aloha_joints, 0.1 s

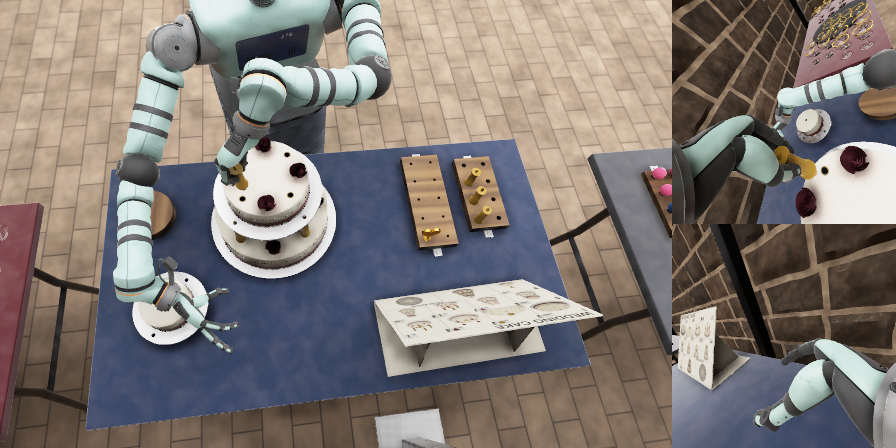R joints 57 46 -3 54 116 -74 29, 703 -309 163, 4 86 -50, 100 -4 0, 81, tips 13 -1 104, 18 79 105, 3 128 86. L joints 114 11 -44 69 105 -102 51, 497 -194 363, -1 1 -100, -50 87 1, 12, tips 13 -26 104, 17 -51 106, 4 -51 105. Torso joints 152. Base. Camera 960 -204 1117, -35 19 -92, 37 93 5
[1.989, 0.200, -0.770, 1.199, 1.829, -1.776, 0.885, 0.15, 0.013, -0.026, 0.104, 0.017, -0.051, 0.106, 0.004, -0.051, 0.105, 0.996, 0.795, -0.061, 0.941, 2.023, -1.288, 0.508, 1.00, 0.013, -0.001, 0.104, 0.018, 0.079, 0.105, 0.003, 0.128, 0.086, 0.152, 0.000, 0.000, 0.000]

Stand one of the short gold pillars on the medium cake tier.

[1.973, 0.174, -0.779, 1.191, 1.784, -1.741, 0.873, 0.00, 0.014, -0.043, 0.098, 0.017, -0.039, 0.101, 0.004, -0.045, 0.102, 0.997, 0.795, -0.062, 0.942, 2.022, -1.288, 0.509, 1.00, 0.013, 0.000, 0.104, 0.018, 0.078, 0.105, 0.003, 0.128, 0.086, 0.152, 0.000, 0.000, 0.000]
